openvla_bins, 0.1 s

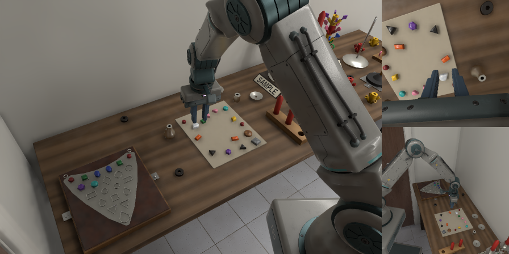R 26 -30 936, -3 70 71, -94 22 -26, 24. Base. Camera 746, 2 -70 -71

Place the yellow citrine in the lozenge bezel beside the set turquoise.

143 124 139 128 129 130 56 128 128 128
